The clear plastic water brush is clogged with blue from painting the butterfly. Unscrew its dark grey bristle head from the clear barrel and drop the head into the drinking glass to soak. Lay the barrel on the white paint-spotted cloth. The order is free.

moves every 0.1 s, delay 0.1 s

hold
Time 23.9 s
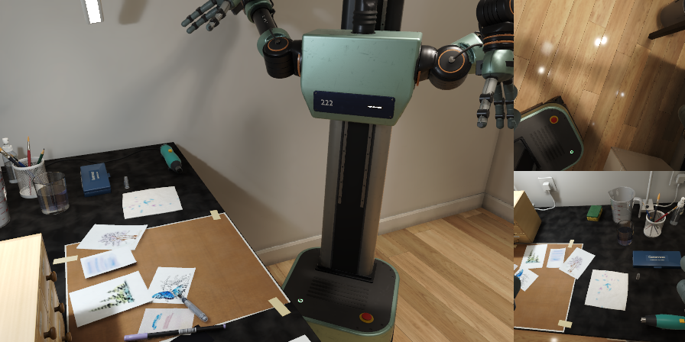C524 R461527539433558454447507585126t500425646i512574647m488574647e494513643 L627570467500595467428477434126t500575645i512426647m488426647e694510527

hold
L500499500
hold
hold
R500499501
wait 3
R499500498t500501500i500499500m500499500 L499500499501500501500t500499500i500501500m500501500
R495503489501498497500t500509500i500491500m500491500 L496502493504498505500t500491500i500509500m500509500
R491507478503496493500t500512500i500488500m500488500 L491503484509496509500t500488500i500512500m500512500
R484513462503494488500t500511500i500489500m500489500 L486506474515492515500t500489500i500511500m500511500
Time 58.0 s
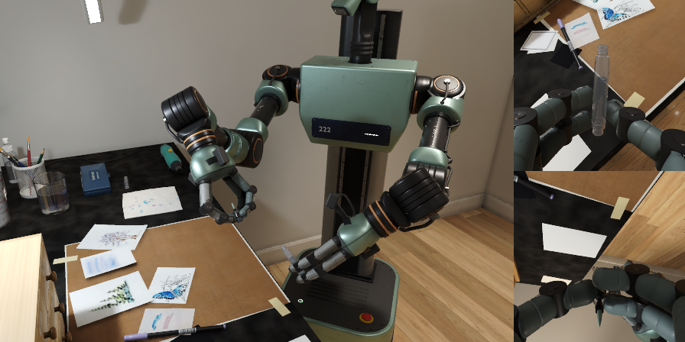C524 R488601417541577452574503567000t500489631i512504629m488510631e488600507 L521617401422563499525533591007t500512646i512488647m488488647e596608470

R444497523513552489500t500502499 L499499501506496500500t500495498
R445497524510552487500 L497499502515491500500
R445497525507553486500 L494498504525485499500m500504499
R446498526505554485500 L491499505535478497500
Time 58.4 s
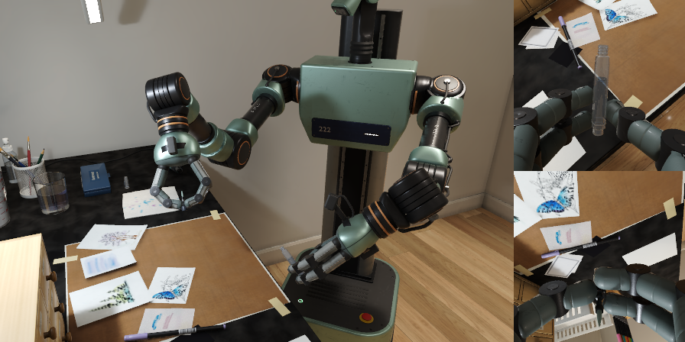C524 R463600426514583447598481497001t500489631i512504630m488510631e479603512 L520617401422563500519524595007t500512646i512488647m488488647e596607470

R449498527502552484500m500495497 L490498506540474495500
R450498528499552484500 L490499506542473494500
R450498530498552484500 L490498506541472494500
R450498532496553482500 L491498506540471493500
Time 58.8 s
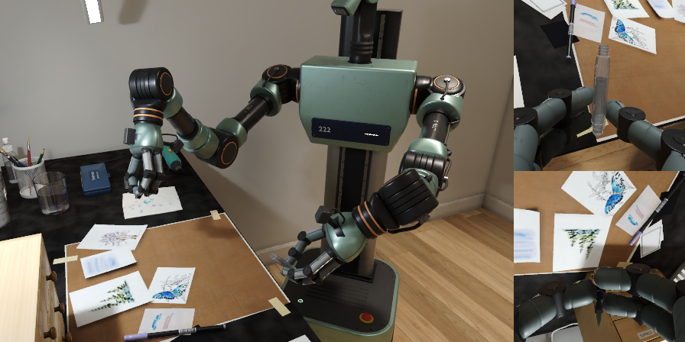C524 R439600437492585448561463430001t500489631i512504630m488510631e470604519 L516617403424564509484469594007t500512646i512488647m488488647e593600468

R452498532494552482500 L493499506533476493500
R453498533493552483500 L495499505525483494500
R455499534491551483500 L498499504514490497500
R455499536490552484500 L501499503505496499500
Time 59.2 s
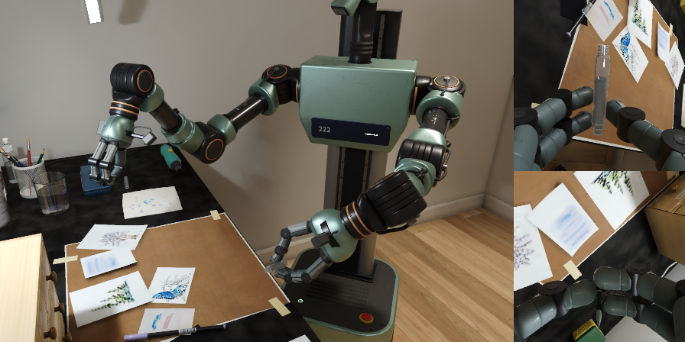C524 R417599450476586455484450415001t500489631i512504630m488510631e461603527 L512617405426565515452433556007t500512646i512488647m488488647e591592466

R456499536488551484500
R456499537486552485500 L502498501500500500500
R457500538485551486500
R456501539484552486500
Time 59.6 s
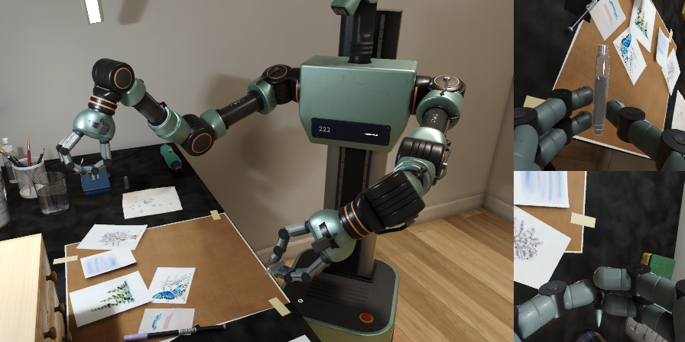C524 R396600465465586463421452462001t500489631i512504630m488510631e452601536 L512617405426565516450430551007t500512646i512488647m488488647e591592466

R456502539482550487500
R455502540480549489500
R453504543479550490500
R454506544478548491500
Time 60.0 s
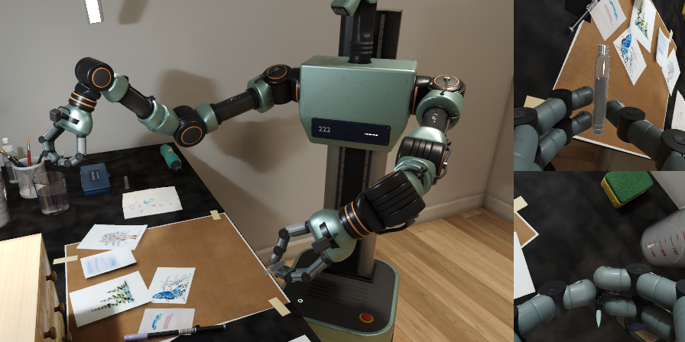C524 R376601482457585470413470539001t500489631i512505630m488510631e445597547 L512617405426565516449430551007t500512646i512488647m488488647e591592466

R461515539480541494500
R469527531484532497500
R482528519490519498500
R493521508 L501499501
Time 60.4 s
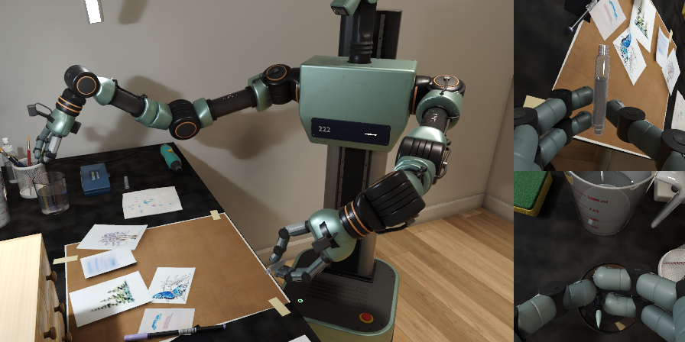C524 R358608498449582475451496587001t500489631i512505630m488510631e441597559 L512617405426565516450431551007t500512646i512488647m488488647e591592466

R500510502
hold
hold
hold
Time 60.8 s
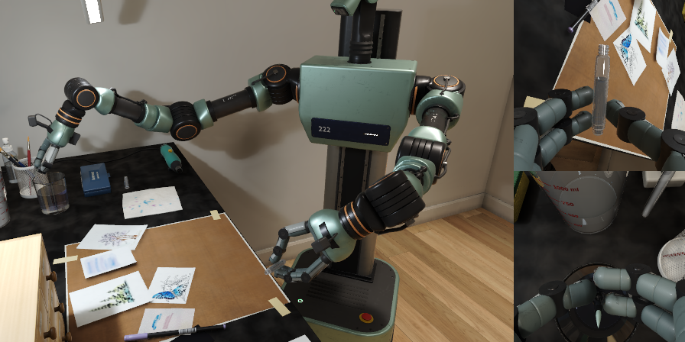C524 R355614500448582475456500590001t500489631i512505630m488510631e441599562 L512617405426565516450431551007t500512646i512488647m488488647e591591466

R502499500
hold
hold
R503498500 L503499502
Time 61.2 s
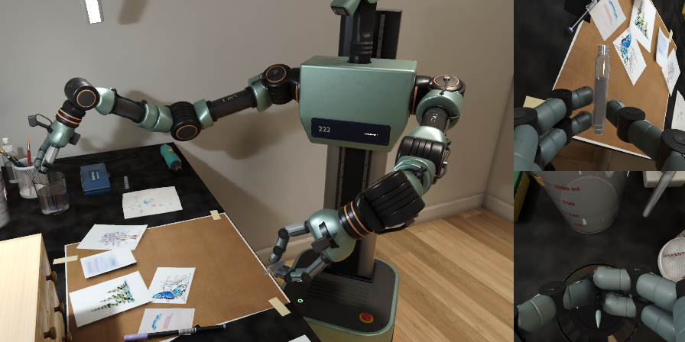C524 R355615500448582475456500590001t500489631i512505630m488509631e441599562 L511617405426565516450431551007t500512646i512488647m488488647e591591466

hold
R503498500
hold
hold
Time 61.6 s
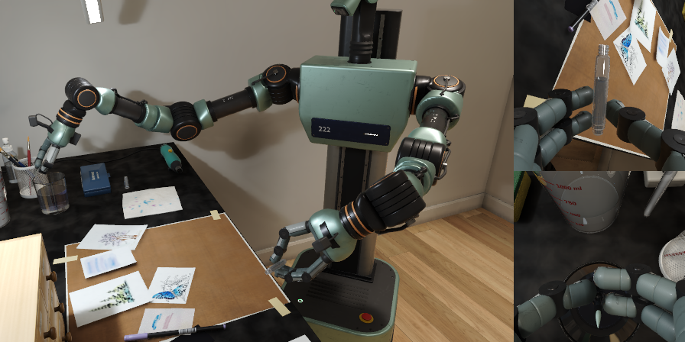C524 R356614500448582475456500590001t500489631i512505630m488509631e441599562 L512617405426565516450431551007t500512646i512488647m488488647e591592466

R501499501m500497498
Rt500501499m500499499 Lt500496498i500504498
Rt500499500i500501500m500501500 Li500503499m500503499
Rt500497500i500503500m500502500 Lt500497499
